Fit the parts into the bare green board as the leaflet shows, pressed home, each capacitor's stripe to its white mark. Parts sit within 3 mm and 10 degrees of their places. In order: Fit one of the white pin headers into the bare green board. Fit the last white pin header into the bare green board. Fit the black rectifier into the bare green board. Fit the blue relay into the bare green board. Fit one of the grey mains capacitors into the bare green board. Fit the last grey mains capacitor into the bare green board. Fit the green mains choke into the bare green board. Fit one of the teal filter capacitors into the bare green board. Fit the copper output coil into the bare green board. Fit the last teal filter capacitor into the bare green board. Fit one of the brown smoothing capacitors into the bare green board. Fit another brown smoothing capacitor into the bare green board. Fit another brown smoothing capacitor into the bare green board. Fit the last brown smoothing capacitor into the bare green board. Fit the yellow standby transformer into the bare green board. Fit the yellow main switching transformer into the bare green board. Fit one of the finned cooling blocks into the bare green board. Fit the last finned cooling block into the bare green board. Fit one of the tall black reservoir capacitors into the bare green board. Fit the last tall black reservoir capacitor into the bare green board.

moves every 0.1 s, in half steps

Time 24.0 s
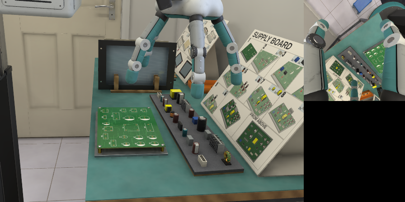C521 R514532372500600500485500599158t500410647i585472647m553573647r447573647l415472647e456394415

R496500502
R501500508500504500500t500504500i496501500m498497500r502497500l504501500
R508502523500512500500t500505500i495502500m497496500r503496500l505502500
R517502543500522500500t500508500i493503500m495494500r505494500l507503500
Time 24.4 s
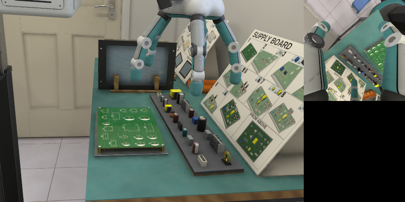C521 R515532376500600500491500600155t500415647i581474647m550569647r450569647l419474647e457394416

R525500561500530500500t500509500i492503500m495493500r505493500l508503500
R532500576500538500500t500509500i491503500m494492500r506492500l509503500
R536500585500544500500t500508500i490503500m494491500r506491500l510503500
R536500585501542497500t500506500i490503500m494491500r506491500l510503500
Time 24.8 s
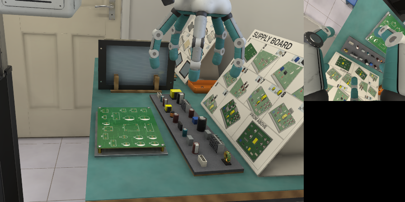C521 R523532392499600499519501598131t500426647i570477647m543559647r457559647l430477647e459393422

R533500577501538497500t500505500i490503500m494491500r506491500l510503500
R524502564502532499500t500506500i490503500m494491500r506491500l510503500
R519502546502526499500t500507500i490503500m494491500r506491500l510503500
R511502528502516499500t500508500i489503500m493491500r507491500l511503500
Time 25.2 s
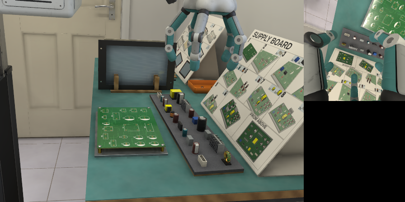C521 R529532404500600499540501592109t500433647i558481647m536549647r464549647l442481647e461393427

R502500510t500508500i489503500m493491500r507491500l511503500
Rt500508500i489504500m493491500r507491500l511504500
R497500497500500500500t500508500i489504500m493491500r507491500l511504500
Rt500508500i489504500m493490500r507490500l511504500
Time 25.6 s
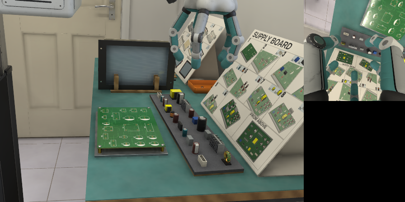C521 R529532405500600500541500591085t500443647i545485647m528538647r472538647l455485647e461393428

Rt500509500i489504500m493490500r507490500l511504500
Rt500510500i489504500m493490500r507490500l511504500
Rt500511500i489504500m493490500r507490500l511504500
Rt500511499i488504499m493490499r507490499l512504499
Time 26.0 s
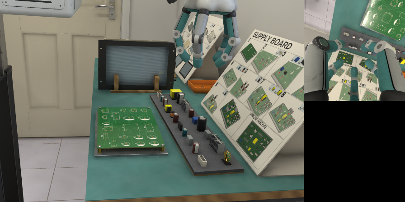C521 R529532405500600500541500591058t500456647i533490647m520527647r480527647l467490647e461393427

R495502498t500512499i494502499m496495499r504495499l506502499
Rt500512500i494502500m496495500r504495500l506502500
Rt500511500i496501500l504501500
R497500499t500506500i499500500m499499500r501499500l501500500
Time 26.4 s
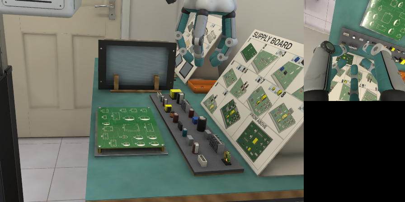C521 R529532405500600500541500591041t500468647i526492647m516522647r484522647l474492647e461393427

Rt500511495i482505492m489485492r511485492l518505492
Rt500501500i498500500m499499500r501499500l502500500 B499501500
Rt500502501 B495505500
Rt500509497i490504494m494491494r506491494l510504494 B487513500
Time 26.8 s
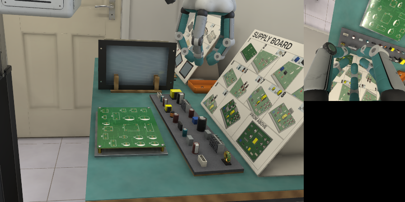C521 R528532406500600500541500591030t500474646i521493646m513518646r487518646l479493646e460393428

Rt500499501i504499501m503503501r497503501l496499501 B478523500
Rt500500501i501500500m501501500r499501500l499500500 B470531500
Rt500496503i509497504m506508504r494508504l491497504 B465536500
Rt500499501 B462538499
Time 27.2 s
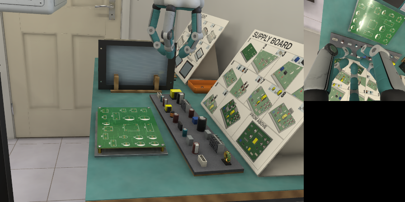C521 R512532417500600500541500591030t500475647i521493645m513518646r487518646l478493645e446392438

B462538499
B464536500
B469532500
B475526500
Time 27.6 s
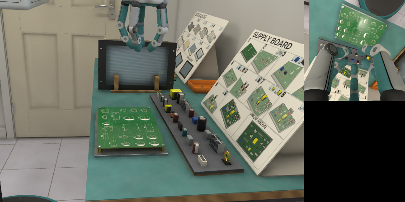C521 R495532430500600499541501591034t500475647i523492646m515520646r485520646l476492646e429393451

B482518500
B491509500
hold
hold
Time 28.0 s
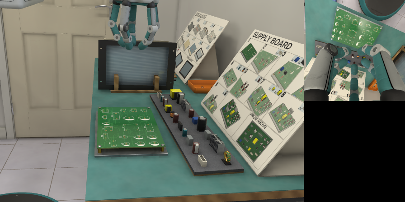C521 R491532432500600500541501591034t500475647i524492646m515520646r485520646l476492646e424393455

hold
hold
hold
hold
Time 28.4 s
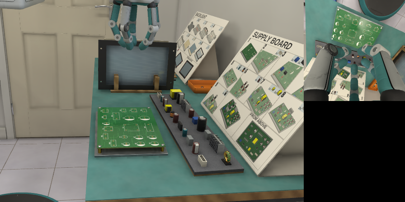C521 R491532432500600500541500591034t500475647i524492646m515520646r485520646l476492646e424393455

hold
hold
R497504499
R496514500e523524498
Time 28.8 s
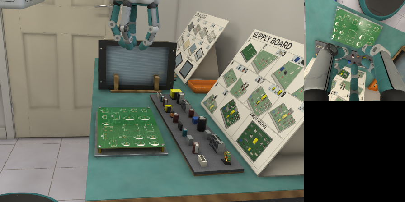C521 R491533432500600500541500591034t500475647i524492646m515520646r485520646l476492646e424393455

R496530500e523542498
R497544499e525554497
R497552499e529558496
R497550499e529558496
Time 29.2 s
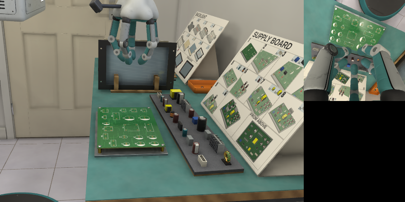C521 R491542433500600500541501591034t500475647i524492646m515520646r485520646l476492646e425401455

R497546499e525556497
R497540499e521554497
R497530499e513548501
hold
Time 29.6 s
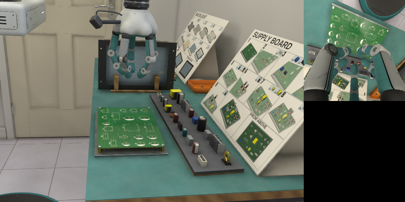C521 R491549432500600500541500591034t500475647i524492646m515520646r485520646l476492646e424410455

hold
hold
hold
hold
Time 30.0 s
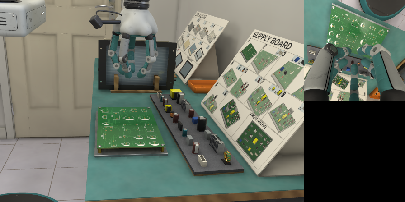C521 R491549432500600500541500591034t500475647i524492646m515520646r485520646l476492646e424410455

R502508514
R508516533
R516526554
R521534567
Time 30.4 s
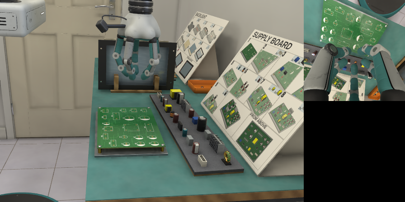C521 R494553441500600499541501591034t500475647i524492646m515520646r485520646l476492646e427411457

R525542581
R529544588
R530546592
R530546592
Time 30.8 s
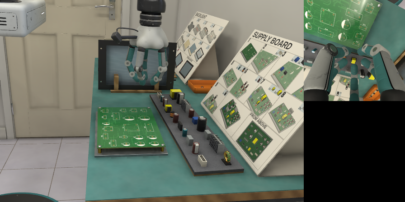C521 R501563460499600499541501591034t500475647i524492646m515520646r485520646l476492646e436416463

R530546592
R528544592
R530544592
R530544590
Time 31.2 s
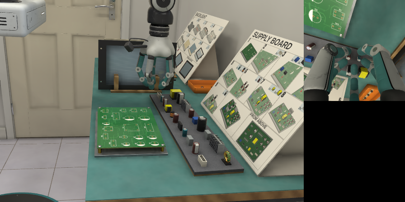C521 R508572480500600499541501591034t500475647i524492646m515520646r485520646l476492646e446423473

R525542581
R522536569
R516528550
R510522533
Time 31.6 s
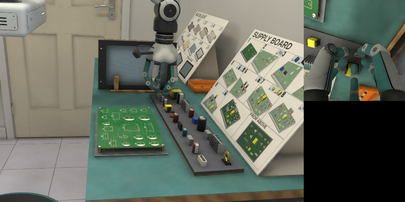C521 R512579494500600499541501591034t500475647i524492646m515520646r485520646l476492646e453431481

R504512514
R499504503502500499500
hold
hold
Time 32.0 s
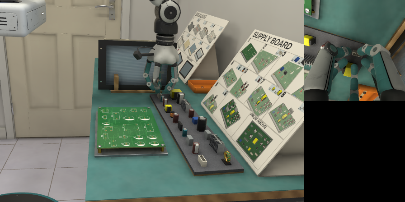C521 R513580495500600500541500591034t500475647i524492646m515520646r485520646l476492646e454432482

hold
hold
R494510507505500491500
R491518515509500485500
R490522511508500488500
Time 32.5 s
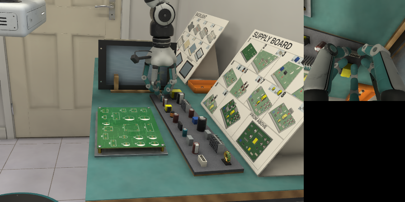C521 R512583497506600504541494591034t500475647i524492646m515520646r485520646l476492646e453432483

R494522505
R497520499
R499512498498500501500t500502500i499500500m499499500r501499500l501500500
R499506498495500509500t500505500i496501500m497497500r503497500l504501500
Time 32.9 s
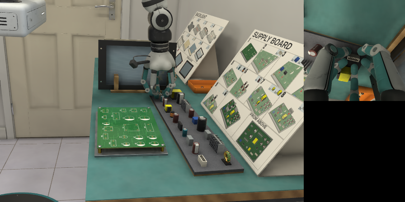C521 R512586498506600503541494591032t500476647i523492646m514520646r486520646l477492646e455434483

R500502500493500514500t500505500r503496500
R499502498494500511500t500505500i496501500m497496500r503496500l504501500
Rt500505500i496501500m497496500r503496500l504501500
Rt500501500i496501500m497496500r503496500l499500500
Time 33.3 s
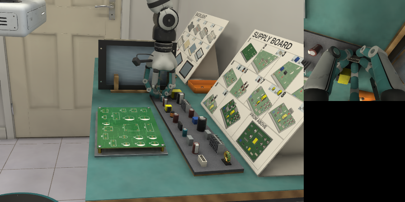C521 R512586498500600500541500591022t500481647i519494646m511516647r489516647l480494647e456436484

Ri496502500m500499500r503495500
Rt500499499i496502500m500500499r503495500l499499500
Ri496502500r503495500
Ri495501500r503495500
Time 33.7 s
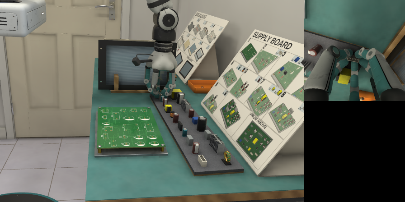C521 R512586498500600500541500591019t500480647i514496647m511516646r493511647l479493647e456436484

Ri495501500r503495500
Ri495501500r501498499
Rt500504498i494502496m497495497r504494495l507502497
Rt500512494i484506489m490486491r511485488l517506491
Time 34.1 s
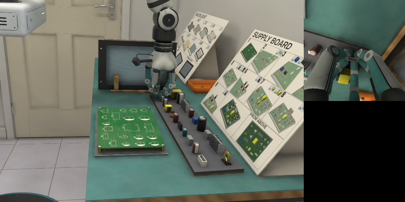C521 R512586498500600500541500591017t500480646i512496647m511515646r493509647l479493647e456436484

Rt500519489i475509480m485479484r517477479l526508483
Rt500514493i481507486m490486490r515482485l518504490
R498498496t500511494i483509487m492489492r515484485l513499493
R498484495i485511488m495495496r515484486l513497494
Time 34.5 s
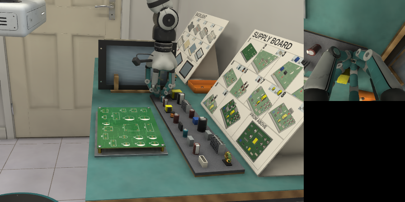C521 R512586498500600500541500591008t500484645i508493645m507508642r493507646l485499643e456436484

R493470490i485512488r516483484l513496494
R483466468l513495494
R474472442
R466484419500502500500
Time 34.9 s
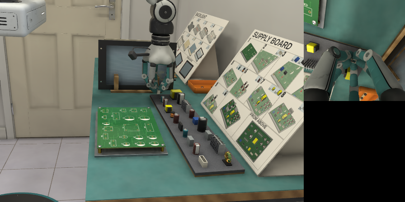C521 R508579489500600500542500591008t500484645i508494645m507508642r493507646l485498643e452430480

R459494404t500511494i485513488m494494496l514493494
R455500400
R455500400
R455500400498502501500t500512493i485514487m493493495r518482482l515492493
